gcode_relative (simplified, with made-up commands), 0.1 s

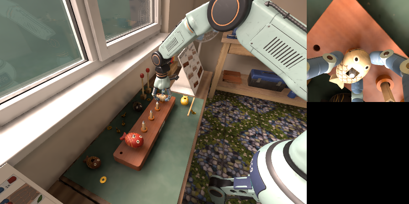R 512 -267 89, -3 -6 -100, -24 97 -5, 40, tips 0 -31 146, 24 12 146, -23 12 146. Base. Camera 291 363 592, 32 -71 -63, -92 -40 -1

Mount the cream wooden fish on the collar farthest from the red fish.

G91 G1 X0.0 Y0.0 Z-0.9 A0.0 B0.0 C0.0 S24.3
